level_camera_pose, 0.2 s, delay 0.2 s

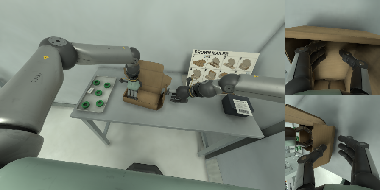R 172 526 421, -49 75 45, 82 56 -5, 31, tips 0 -25 145, 23 24 146, 0 24 147, -23 24 147. L -52 598 486, 1 100 -1, 31 0 95, 36, tips 0 27 145, 23 -27 147, 0 -26 147, -23 -26 147. Base. Camera 619, 0 78 63, 100 0 0
R543632355451575545582556495031t500500500i500500500m500500500r500500500 L487649371501600499531500595036t500500500i500500500m500500500r500500500 B500500500

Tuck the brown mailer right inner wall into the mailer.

R538631357448572545580560496032t500499500 L487654371504600498531500595042t500506502i500486504
